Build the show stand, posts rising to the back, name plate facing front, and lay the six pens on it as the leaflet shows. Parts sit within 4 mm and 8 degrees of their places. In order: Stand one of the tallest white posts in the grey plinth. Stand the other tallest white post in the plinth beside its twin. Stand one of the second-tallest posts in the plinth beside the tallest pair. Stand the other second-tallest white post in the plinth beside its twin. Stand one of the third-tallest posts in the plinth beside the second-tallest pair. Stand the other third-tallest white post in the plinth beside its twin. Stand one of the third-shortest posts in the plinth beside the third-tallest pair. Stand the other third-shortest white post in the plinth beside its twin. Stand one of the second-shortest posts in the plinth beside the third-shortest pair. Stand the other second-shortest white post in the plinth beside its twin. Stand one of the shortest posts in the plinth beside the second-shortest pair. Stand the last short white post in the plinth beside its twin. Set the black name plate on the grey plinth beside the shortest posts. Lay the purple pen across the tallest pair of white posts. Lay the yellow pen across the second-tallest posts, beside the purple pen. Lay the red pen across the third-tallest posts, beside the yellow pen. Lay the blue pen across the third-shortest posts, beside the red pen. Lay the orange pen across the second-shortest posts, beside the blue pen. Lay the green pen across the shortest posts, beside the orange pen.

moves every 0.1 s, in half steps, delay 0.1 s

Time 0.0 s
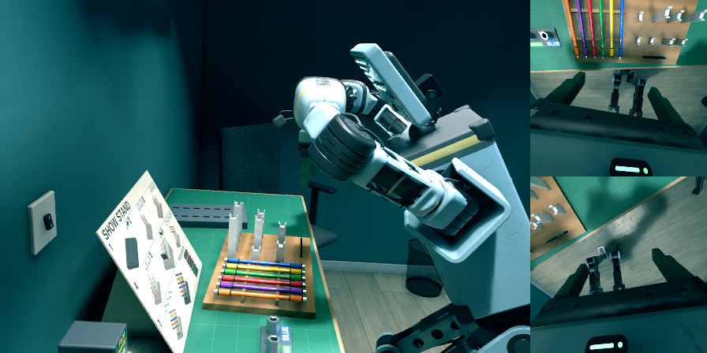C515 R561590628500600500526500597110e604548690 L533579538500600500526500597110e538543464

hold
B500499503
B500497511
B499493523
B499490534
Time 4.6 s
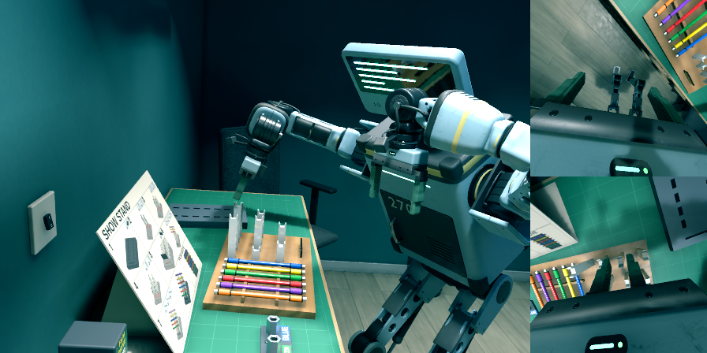C515 R487610585466594502506500600027e514559660 L576579499500600500448500585110e634543451

R500522500
R500542500501498502500
R500544500
R500536500
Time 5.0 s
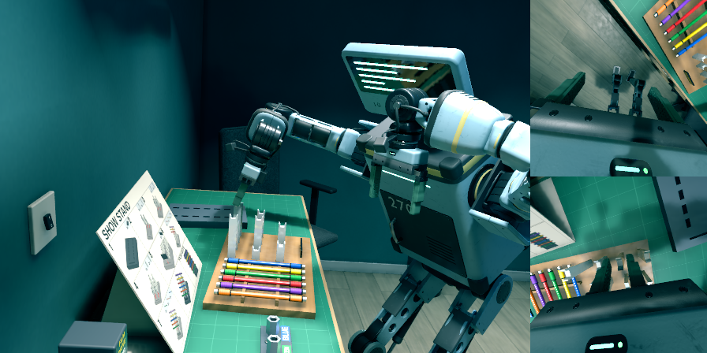C515 R487617585465594502506500600027e513562660 L576579499500600500448500585110e634543451

R500524500
R501514502
hold
hold
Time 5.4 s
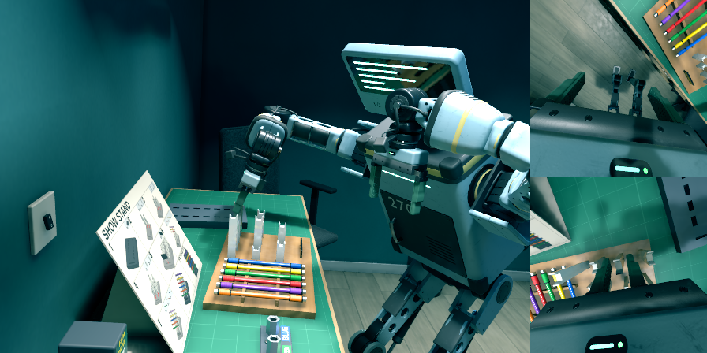C515 R487620585465594502505500600027e513563660 L576579499500600500448500585110e634543451

R499500498500500500473
hold
R500500500
hold
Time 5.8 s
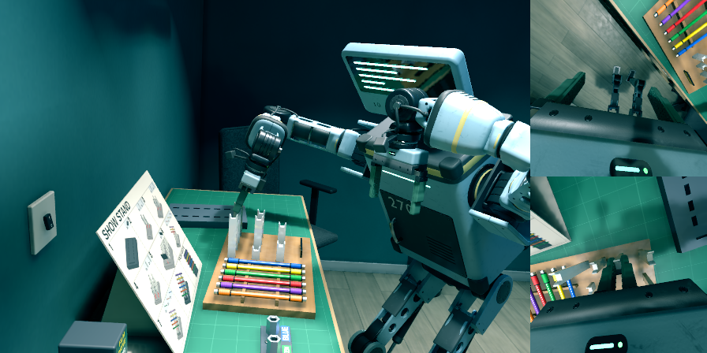C515 R487620585465594502505499600009e513563660 L576579499500600500448500585110e634543451

hold
hold
R500486500e503486501
R500470500
R500458500
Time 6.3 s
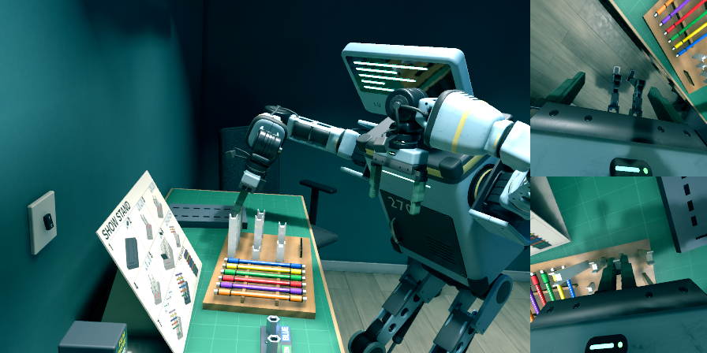C515 R487617585465594502505500600009e513561660 L576579499500600500448500585110e634543451

R499452503
R490446515
R477444532
R458452555502498499500
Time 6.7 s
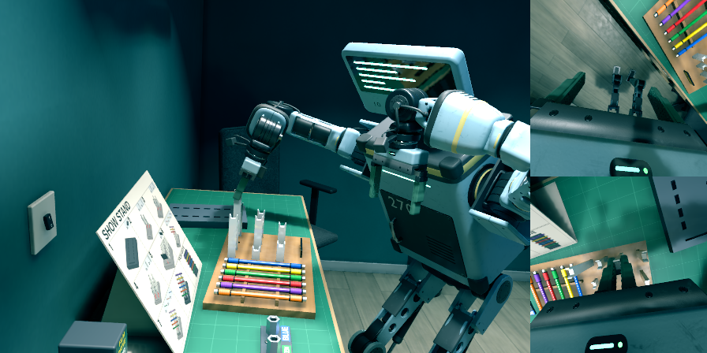C515 R484606588465594502505500600009e515558663 L576579498500600500448500585110e634543451

R443462573502496499500
R435476583500494500500
R433482586500494500500e527514554
R433490586500494500500e525514546
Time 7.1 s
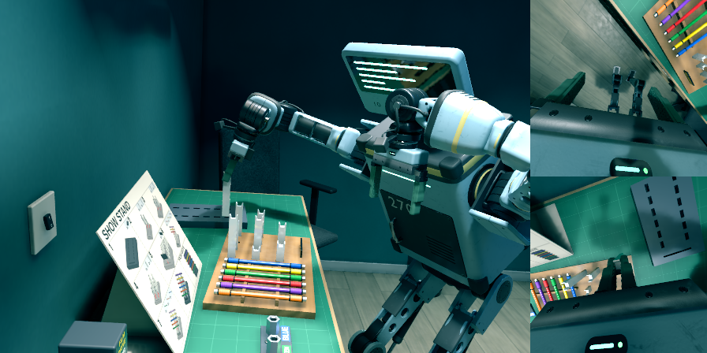C515 R473600603466594501502499600009e520561674 L576579499500600500448500585110e634543451

R432494585501494502500e520518537
R431500583501494502500e518514531
R431506583501494502500
R430508581500494500500
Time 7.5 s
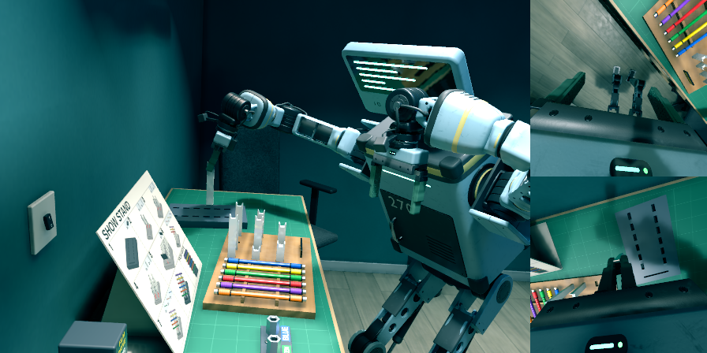C515 R459600621466594500497499600009e524564681 L576580499500600500448500585110e634543451

R430512581500494500500
R429518577501494502500
R427524573501494502500
R430530562
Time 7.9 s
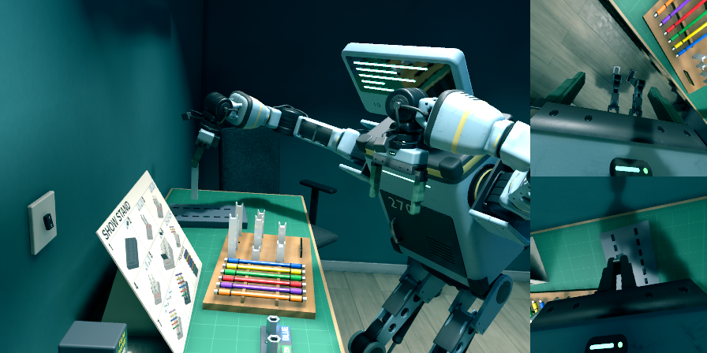C515 R444603638466594498492499600009e524567681 L576579499500600500448500585110e634543451

R436534549
R450534530499498503500
R466528513
R483516503
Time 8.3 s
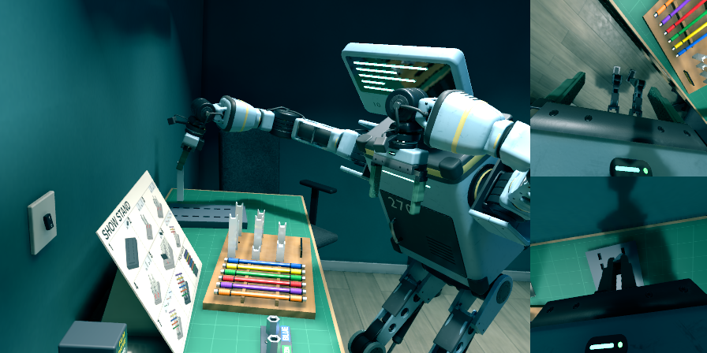C515 R431610648465594497491500600009e521568677 L576579499500600500448500585110e634543451

hold
hold
hold
hold
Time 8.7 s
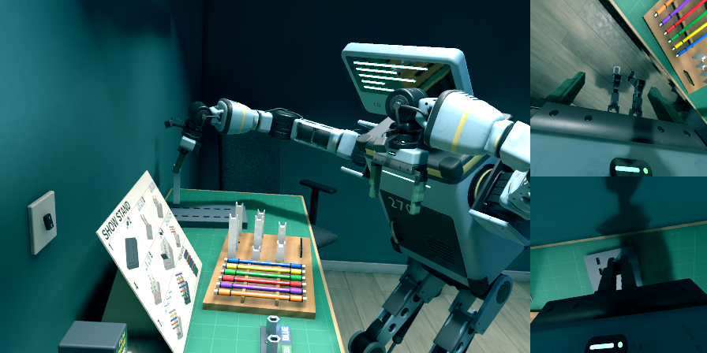C515 R430611648465594497490499600009e521568677 L576579499500600500448500585110e634543451

R500512500e500496500
R499524498500498500500
R499522498
R500514500
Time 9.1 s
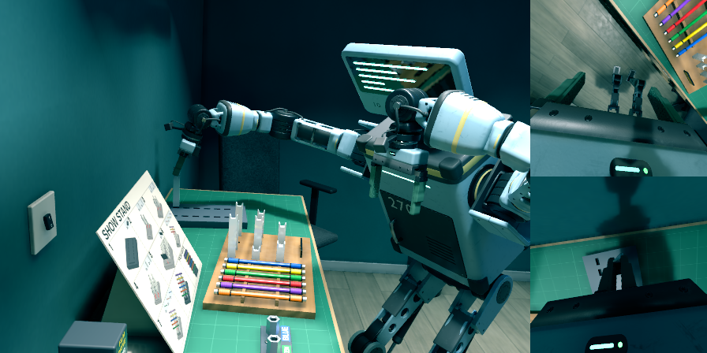C515 R430615648465594497490499599009e521569677 L576579499500600500448500585110e634543451

R500510500
R500510500
R500508500
hold
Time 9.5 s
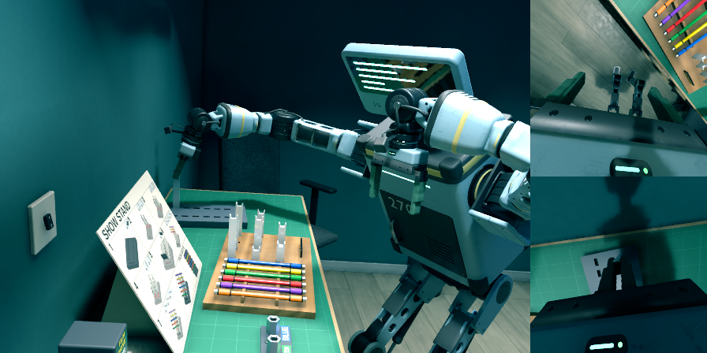C515 R430617648465594497490499599009e521569677 L576579499500600500448500585110e634543451

hold
hold
R500506500
R500514500
R500516500
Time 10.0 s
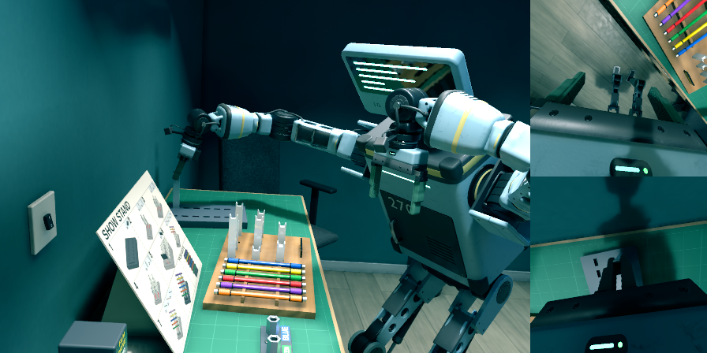C515 R430619648465594497490499599009e521570677 L576579499500600500448500585110e634543451

R500514500
R500508500
hold
hold
R500502500499500498517
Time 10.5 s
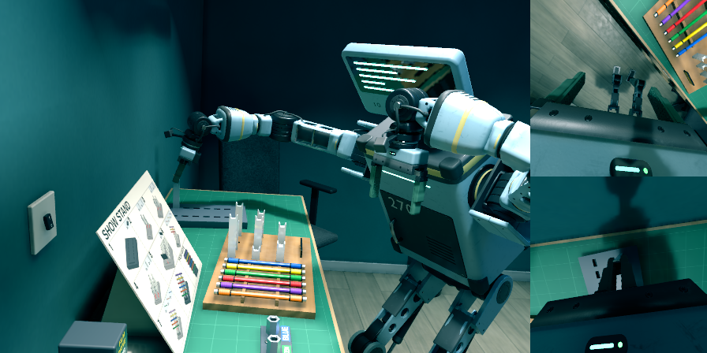C515 R430620648465594497490499599009e521570678 L576579499500600500448500585110e634543451

hold
R500502500500500500500
hold
hold
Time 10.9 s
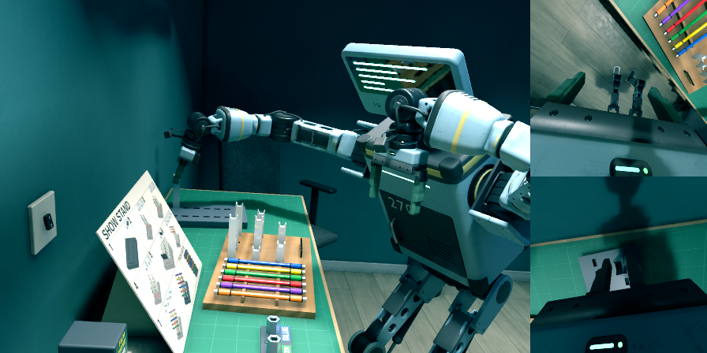C515 R430620648465594497490500599026e521570678 L576579499500600500448500585110e634543451

hold
hold
hold
hold
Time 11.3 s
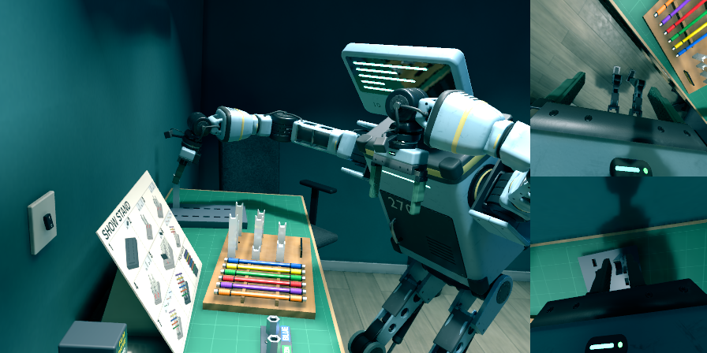C515 R430620648465594497490500599026e521570678 L576579499500600500448500585110e634543451

R500486500
R500470500
R499456498
R501450497
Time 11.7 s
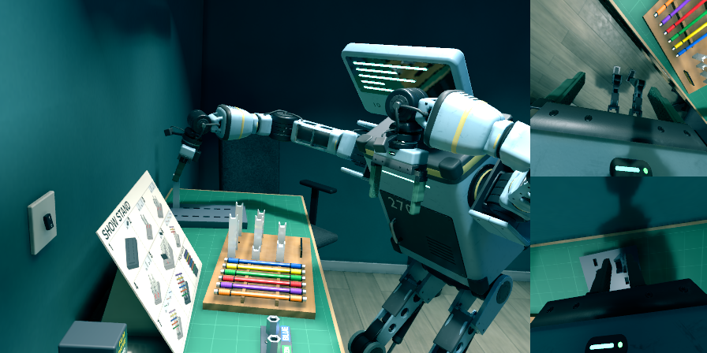C515 R430616648465594497490500599026e521569677 L576579499500600500448500585110e634543451

R508442486
R519440470
R536446446500502500500
R547456426
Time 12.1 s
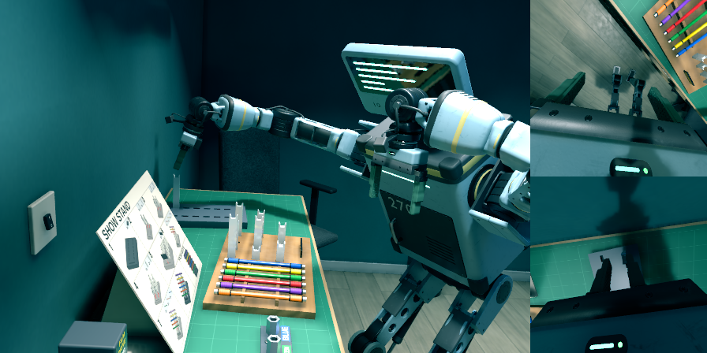C515 R434602642465594497490500600026e521566677 L576579499500600500448500585110e634543451

R552468416500504500500e498480492
R555478412500506500500e498476489
R558484410499506498500e492484482
R558490410501504497500e487488475
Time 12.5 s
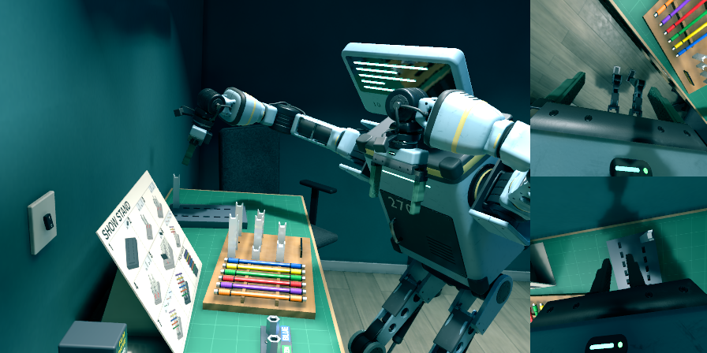C515 R444597625465594498493500600026e520562675 L576579499500600500448500585110e634543451

R556494411501504497500e487484470
R557496408499506498500e488480468
R557500408499506498500
R558502410500504500500
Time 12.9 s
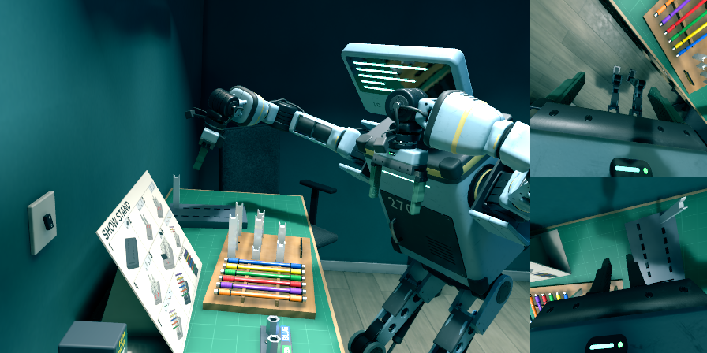C515 R458596603465594500498500600026e517558667 L576579499500600500448500585110e634543451

R558506410500504500500
R558508410499506498500
R555512409499506498500
R556516411499504498500e485484435
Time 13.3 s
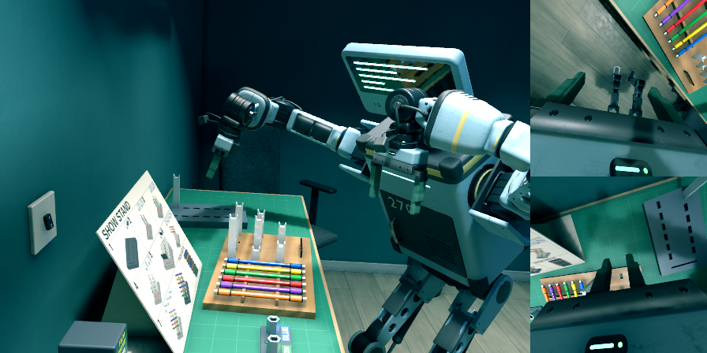C515 R468597586466594501502500600026e513555655 L576579499500600500448500585110e634543451

R558522410499504498500e487484431
R556528413500506500500e489488427
R549536422
R540538434
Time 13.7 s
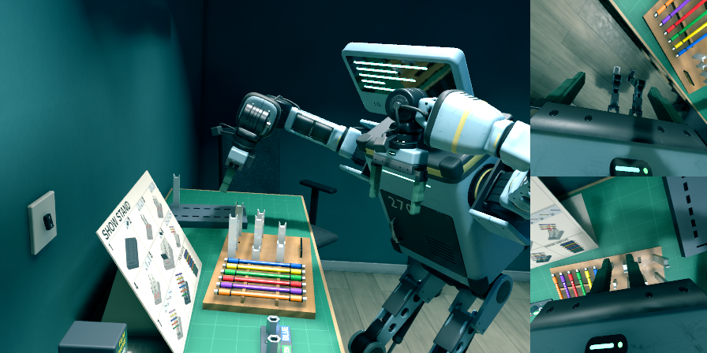C515 R480602568466594503506499600026e511553640 L576580499500600500448500585110e634543451

R527538456
R515534477
R507520491
hold
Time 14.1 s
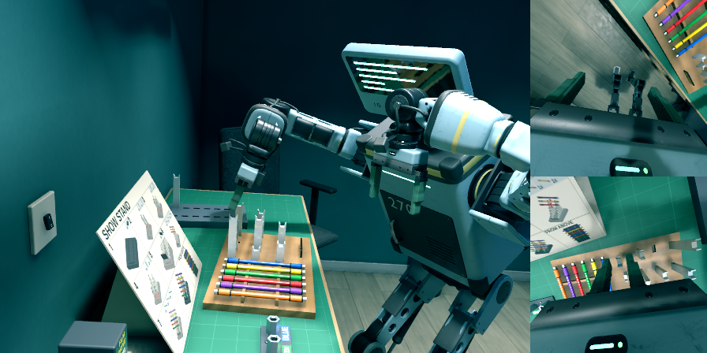C515 R485610559466594503506499600026e510555634 L576579499500600500448500585110e634543451

R500500500
hold
R498504501
R497520499
R496538500
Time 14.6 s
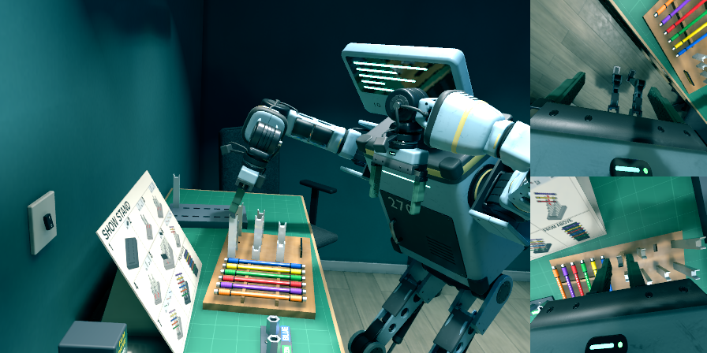C515 R485611559466594502506500600026e509556634 L576579499500600500448500585110e634543451

R498542501
R500534500500502500500
R500522500
R500514500
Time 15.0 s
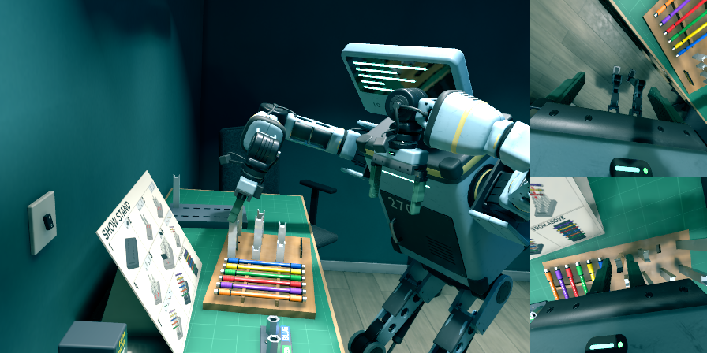C515 R485619559466594503506500600026e508559634 L576579499500600500448500585110e634543451

hold
R500502500
R500500500500500500474
hold
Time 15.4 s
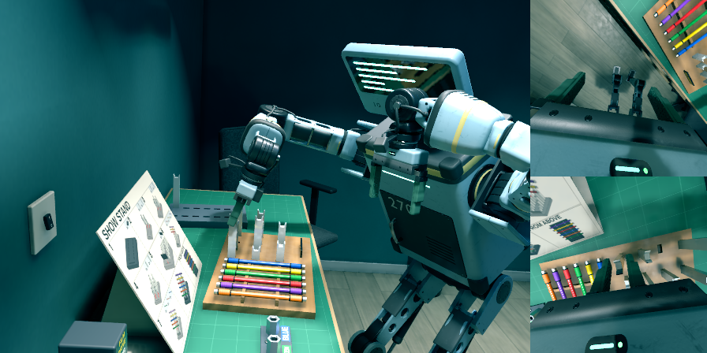C515 R485620559466594503506499600026e508560634 L576579499500600500448500585110e634543451

hold
hold
hold
hold
R500486500
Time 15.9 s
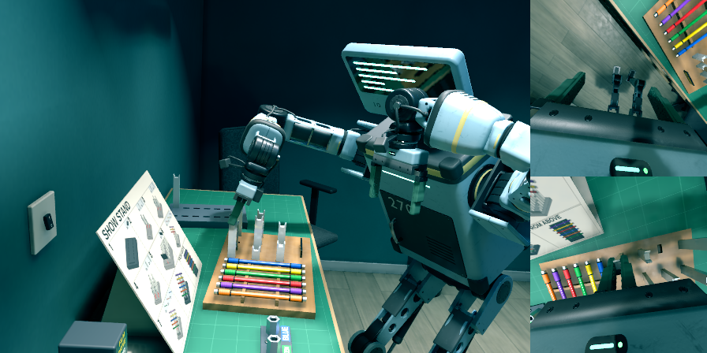C515 R485620559466594503506499600009e508560634 L576579499500600500448500585110e634543451

R500472500
R500458500e507474503
R497452502
R477448512
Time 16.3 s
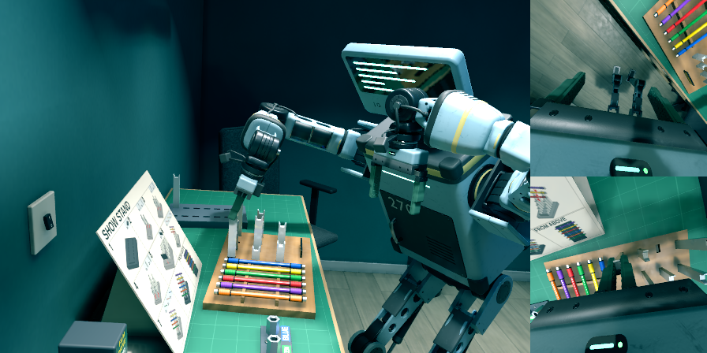C515 R485613559466594503506500600009e509556634 L576579499500600500448500585110e634543451

R453450523
R433456544500498500500
R423466562500494500500
R421474575500494500500
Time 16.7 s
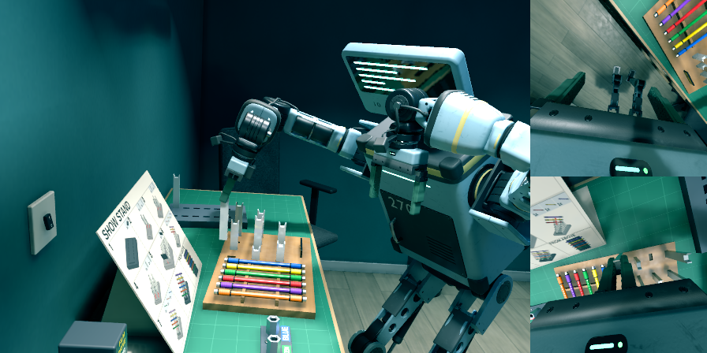C515 R474604566466594502505499600009e510554641 L576579498500600500448500585110e634543451

R425482582501494502500
R427488585501494502500e509506555
R428494587500494500500e511504549
R430498590500494500500
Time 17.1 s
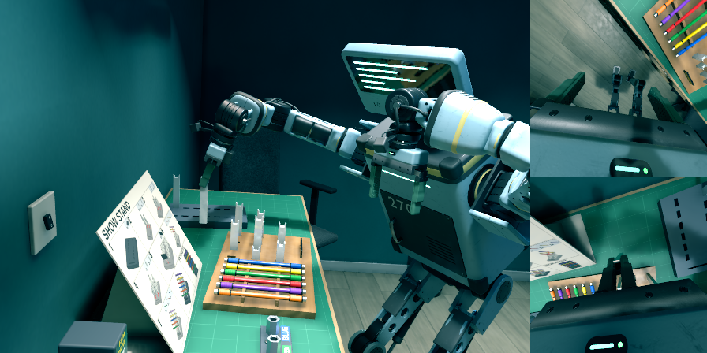C515 R458600584466594501500499600009e512556652 L576579499500600500448500585110e634543451

R433504591500494500500
R435508590500494500500
R436512592500494500500
R438518592501494502500
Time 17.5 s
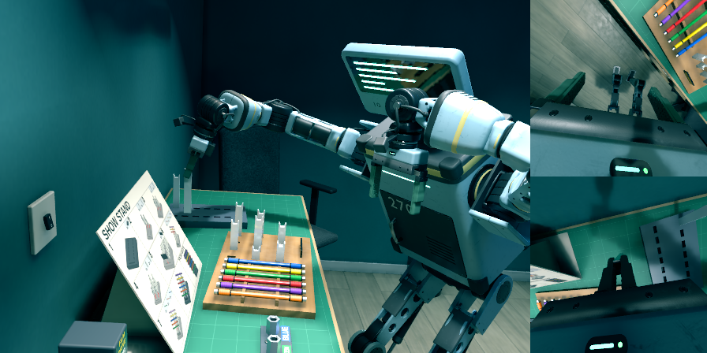C515 R444601603467594499495500600009e514560661 L576579499500600500448500585110e634543451

R443524592501494502500
R453532586500494500500
R466538576
R482540552
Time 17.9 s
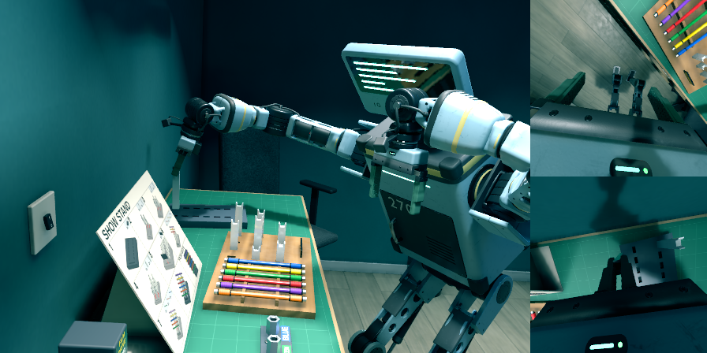C515 R433607622467594497491500600009e515565666 L576579499500600500448500585110e634543451

R497534530
R504520511e508500514
hold
hold
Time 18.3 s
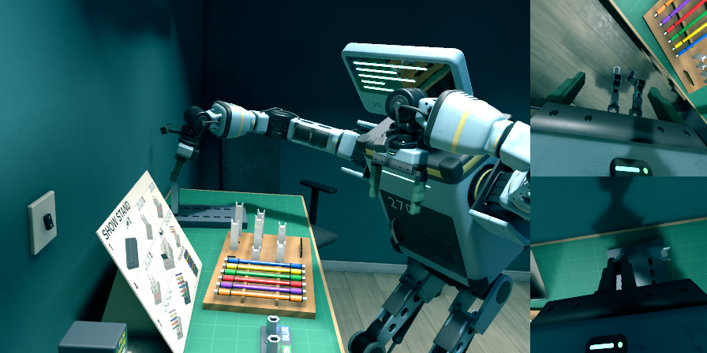C515 R432613628466594497491499600009e516566669 L576579499500600500448500585110e634543451

hold
hold
R498506501
R498510501
R498512501
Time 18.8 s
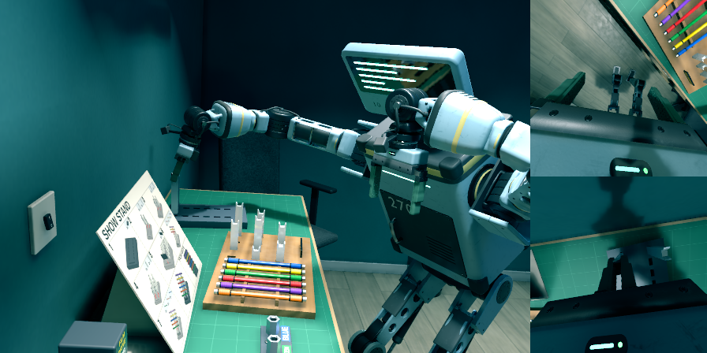C515 R432614628467594498491499600009e516566669 L576579499500600500448500585110e634543451

R500512500
R500512500
R500510500
R500506500
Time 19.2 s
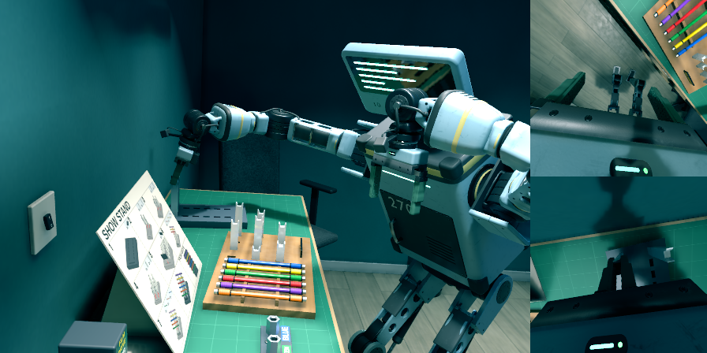C515 R432616628467594498491499600009e516567669 L576579499500600500448500585110e634543451

hold
hold
R500508500
R500514500
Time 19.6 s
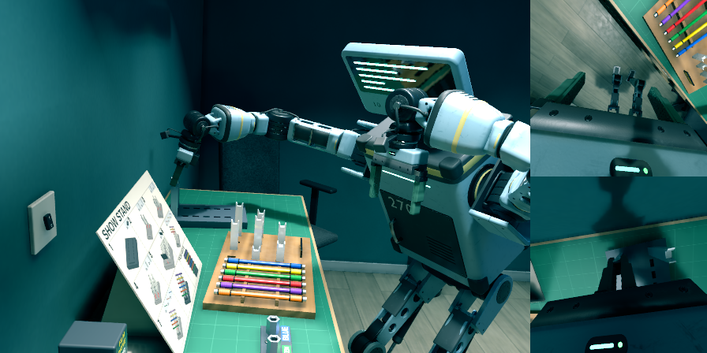C515 R432617628467594498491499600009e516568669 L576579499500600500448500585110e634543451

R500516500
R500514500499500503500
hold
R501504502500500500500
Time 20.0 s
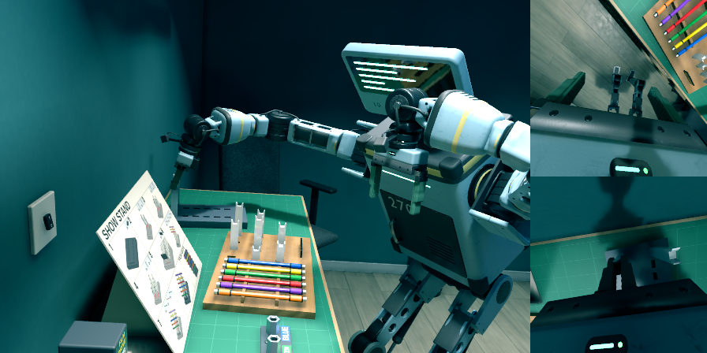C515 R432620628466594497491499600009e516569670 L577579499500600500448500585110e634543451

hold
hold
R498504501500500500517
hold
hold
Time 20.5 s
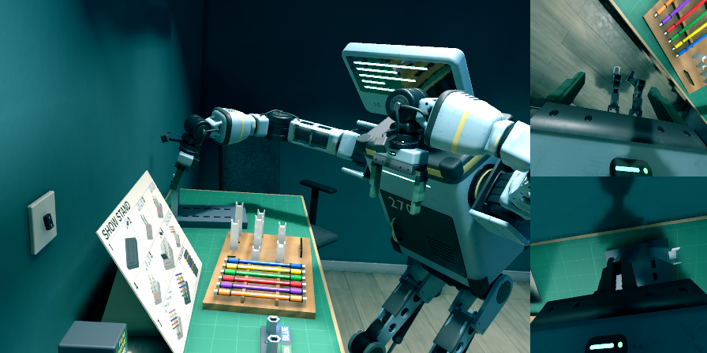C515 R432620629466594497491499600025e516569670 L576579499500600500448500585110e634543451

hold
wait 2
R500486500
R500472500
R502456499
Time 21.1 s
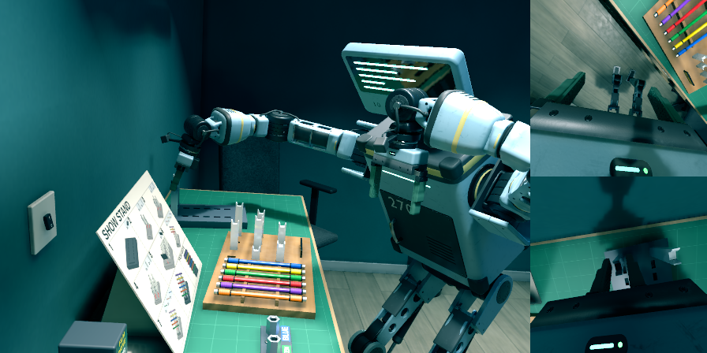C515 R432618628466594497491500600026e516568670 L576579499500600500448500585110e634543451

R505450497
R520446490
R541452478500502500500
R566464466500506500500
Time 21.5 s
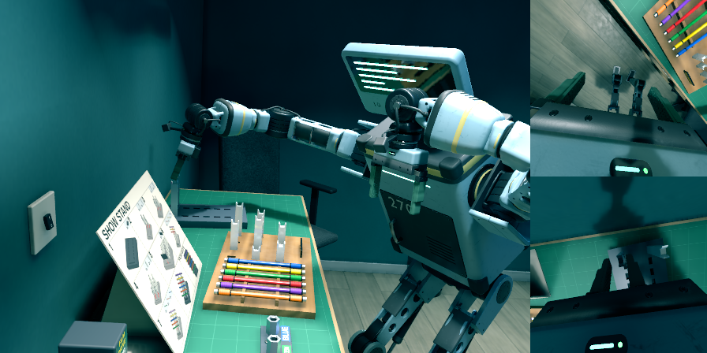C515 R435608627466594497491500600026e518565671 L576579499500600500448500585110e634543451

R583478455502508499500
R594490451502508499500
R596498450499508498500e514492520
R596506450499508498500
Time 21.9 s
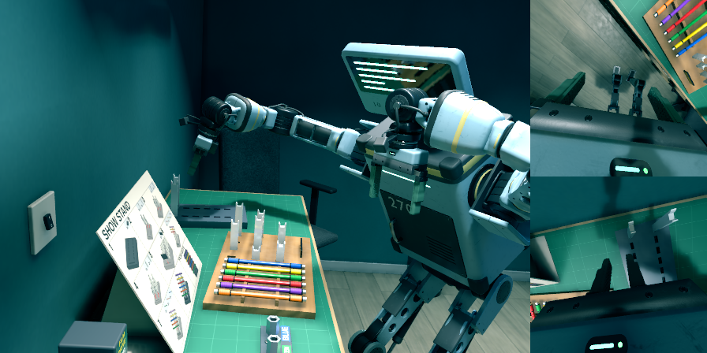C515 R453603617465594500496499600026e521564676 L576579499500600500448500585110e634543451

R595510448499508498500
R597516447499508498500
R593522449499508498500
R586530453499508498500
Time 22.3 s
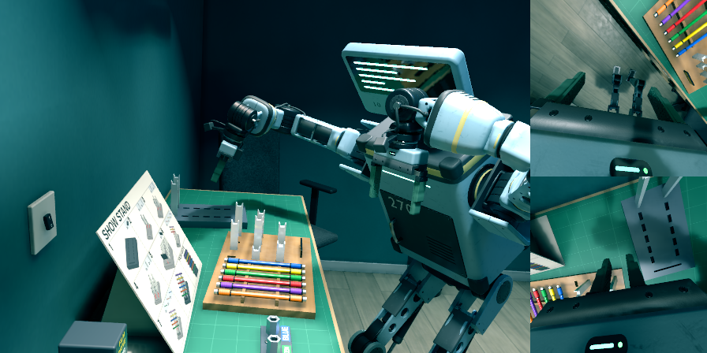C515 R473606606465594501503500600026e521563676 L576579499500600500448500585110e634543451

R572534460499506498500
R551536472e493498488
R529532483
R514520492
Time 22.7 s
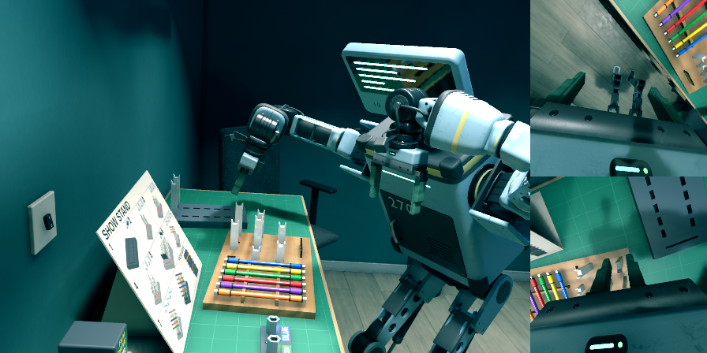C515 R486613599466594502506500600026e519563673 L576579499500600500448500585110e634543451

hold
hold
hold
R502522499502500499500
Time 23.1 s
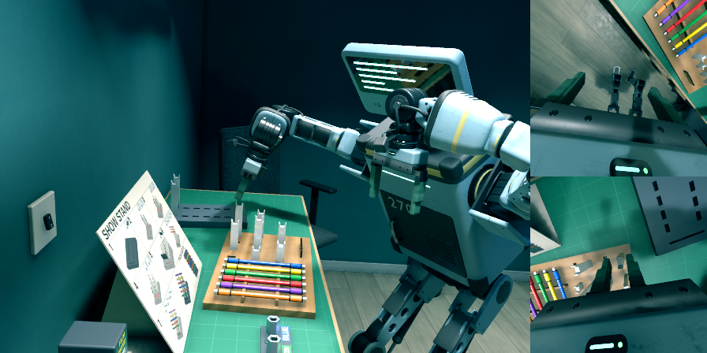C515 R487614598466594502506500600026e519564673 L576579499500600500448500585110e634543451

R502544499503500501500
R502548499
R500536500
R500522500
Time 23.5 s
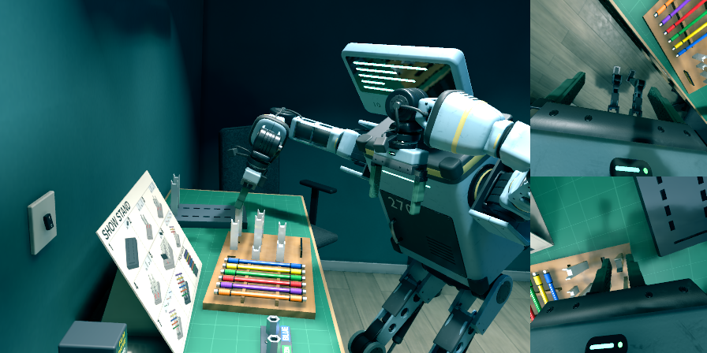C515 R488623598466594503506499600026e518567672 L576579499500600500448500585110e634543451

R500512500
R500506500
hold
hold
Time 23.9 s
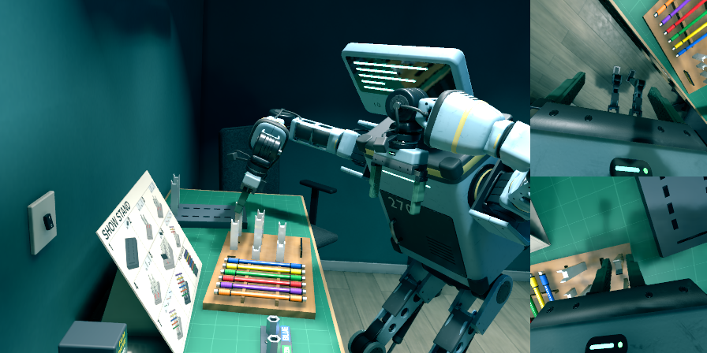C515 R488625598466594503506499600026e518567672 L576579499500600500448500585110e634543451

R500500500500500500474
hold
hold
hold
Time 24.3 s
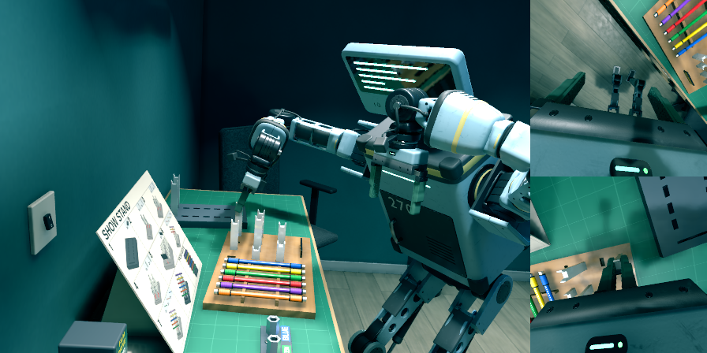C515 R488625598466594503506499600009e518567672 L576579499500600500448500585110e634543451

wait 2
R500486500
R500470500
R500458500
R499452503e504478500
